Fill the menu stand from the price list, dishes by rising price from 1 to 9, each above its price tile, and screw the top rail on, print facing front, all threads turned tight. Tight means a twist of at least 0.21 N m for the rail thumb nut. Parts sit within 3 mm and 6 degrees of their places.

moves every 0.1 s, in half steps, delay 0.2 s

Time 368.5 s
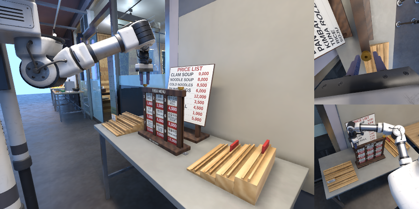C510 R482510496500600500425500434038e487456407

R500502498500410498500
R500502500499384498500
R500502500499378498500
R500500502498378500500e509530506
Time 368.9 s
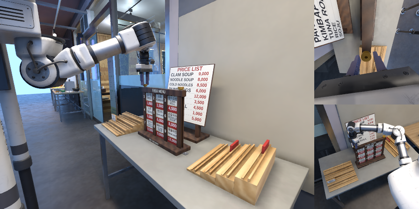C510 R482510496500600500447500415038e488458407

R500502500498378500500
R500502500498378500500
R500502500500378498500
R500500500500378500500
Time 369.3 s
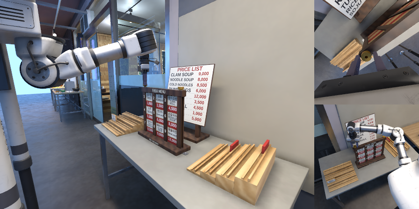C510 R482510497500600500528500404038e489463408

R500500500500378500500
R500500500498378500500
R500500500500378498500
R500502500500378498500
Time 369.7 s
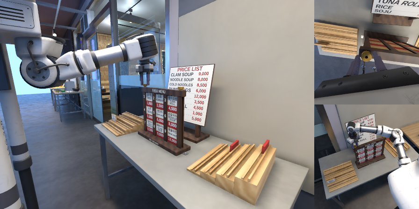C510 R482511497500600500590500457038e490467408

R500502500500378498500
R500500500499378498500e499494498
R500500500498378500500
R500500500498378500500
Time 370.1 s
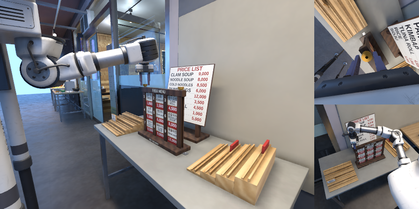C510 R482511497500600500596500529038e491470409

R500502500500378500500
R502502500500376498500e502506500
R500500500499378498500e498488500
R500500500499378498500
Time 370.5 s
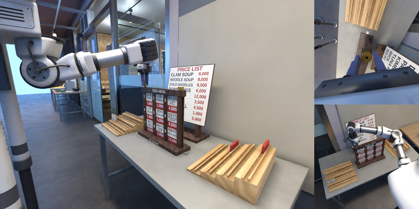C510 R482511497500600500532500595038e491471409

R500500500498378500500
R502502500500378500500
R500500500500378500500
R500500500499378498500
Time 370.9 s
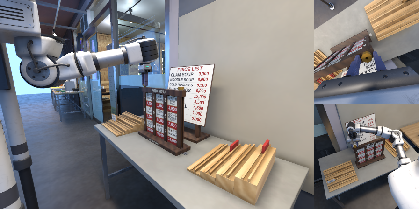C510 R482511497500600500450500586038e491470409

R500500500499384498500
R500502500500424500500
R500502500500468500500
hold
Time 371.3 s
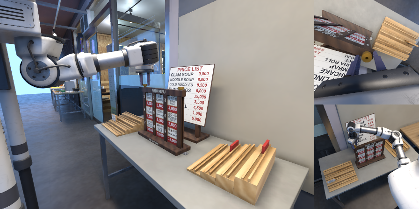C510 R482511497500600500405500530038e491473410

hold
hold
R500500500500500500462
hold
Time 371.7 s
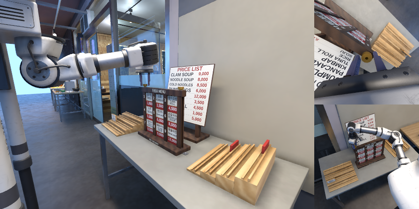C510 R482511497500600500400500507038e491473410

hold
hold
hold
hold
R500500500500528500500
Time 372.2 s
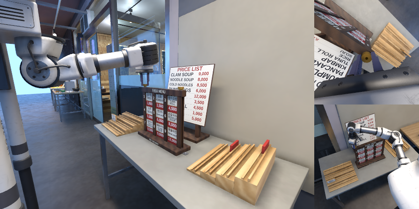C510 R482511497500600500400500507027e491473410

R500500500500574500500
R500500500500612500500
R500500500501624502500
R500500500501628502500
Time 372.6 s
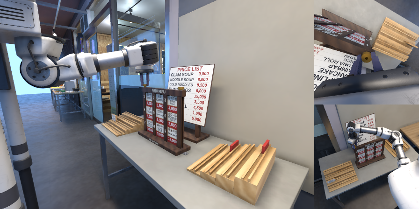C510 R482511497501600500407501538027e491473409

R500500500501628502500
R500500500501628502500
R502500500503628503500
R502500500504628501500
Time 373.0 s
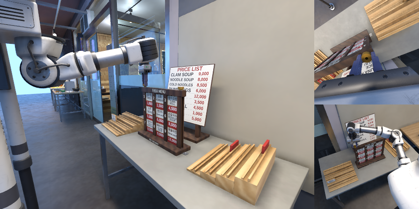C510 R482511497501600499470501595027e491469409

R502500499504628501500
R500500498504628501500
R500500498504628501500
R500500498502628500500
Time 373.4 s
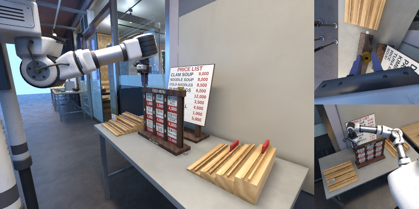C510 R482512497500600499555501584027e490466409

R500500498502628500500
R500500498502628500500
R500500498502628500500
R500500498502628500500e497488495
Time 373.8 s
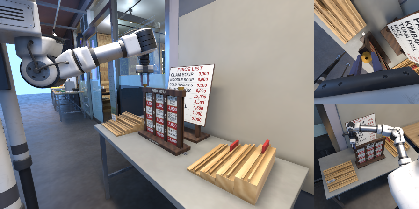C510 R482512497500600499599500511027e489462408

R500500498502628500500e499496496
R500500498502628500500
R500500498502628500500e503504497
R500500498502628500500
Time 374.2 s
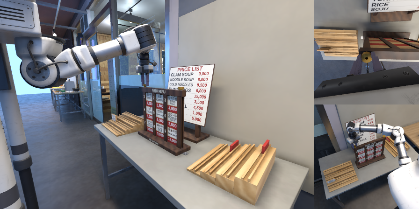C510 R482512497500600499571500430027e488459407

R500500498502628500500e501498496
R500500500502628500500e503506497
R500500500504626501500
R500500500504600501500
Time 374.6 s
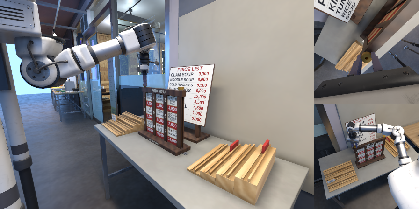C510 R482512497500600499491499400027e487458407

R500500500504554501500
R500500500502518500500
hold
hold
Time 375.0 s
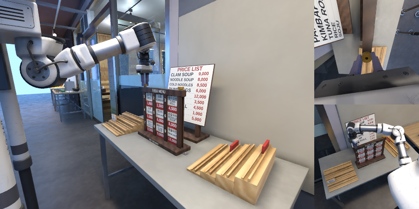C510 R482512497500600499440499420027e487457407

R500500500502500500511
hold
hold
hold
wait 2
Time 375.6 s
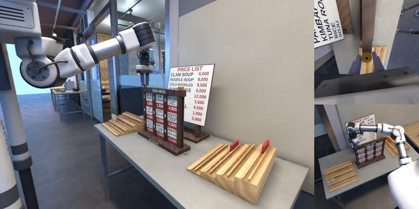C510 R482512497500600499439499421038e487457407

R500500500500492500500
R500500500500452498500
R500500500500408498500
R500500500500382498500
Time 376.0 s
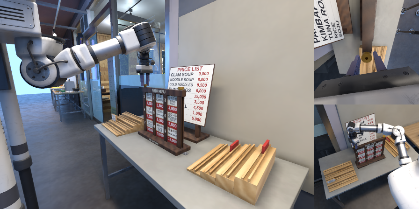C510 R482512497500600500439500421038e487457407

R500500500498376500500
R500500500498376500500
R500500500499376498500
R500500500500376498500
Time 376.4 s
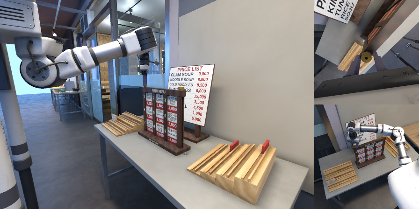C510 R482512497500600500507500400038e489461407

R500500500500376498500
R500502500498376500500
R500502500498376500500
R500500500498376500500
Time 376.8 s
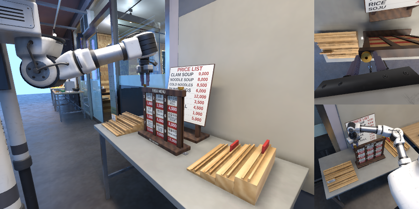C510 R482512497500600500580500440038e490465408

R500500500500376498500
R500500500500376498500e505524505
R500500500500376500500
R500500500498376500500e498494500
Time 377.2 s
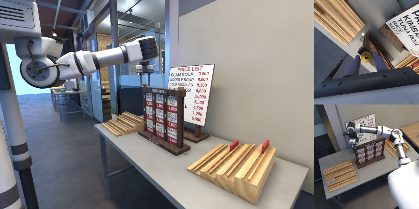C510 R482512497500600500599500511038e491469409

R500500500499376498500
R500500500499376498500
R500502500500376500500
R500502500500378500500e502506500
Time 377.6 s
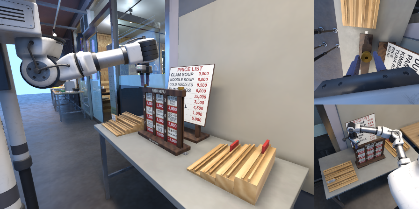C510 R482512497500600500547500588038e491470409

R500500500498378500500e497484495
R500498500499376498500
R500498500500384498500
R500502500500424500500
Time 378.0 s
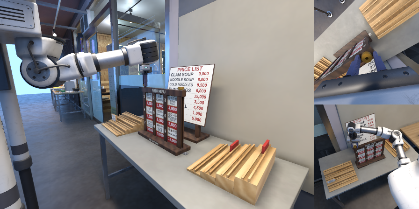C510 R482512497500600500465500594038e491470409

R500502500500468500500
hold
hold
hold
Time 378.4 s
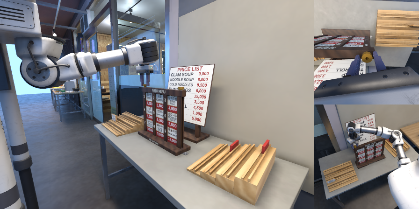C510 R482512497500600500421500561038e491471409

R500500500500500500462
hold
hold
hold
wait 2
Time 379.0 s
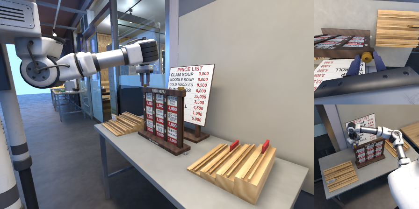C510 R482512497500600500421500561033e491471409

hold
hold
R500500500500526500500
R500500500500572500500
R502500500500610502500
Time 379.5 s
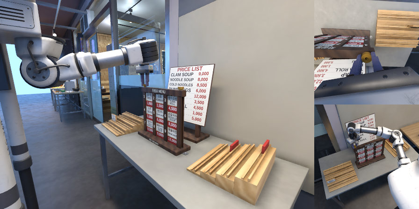C510 R482512497500600500421500562027e491471409

R502500500500624502500
R502500500501628502500
R502500499501628502500
R502500499501626502500
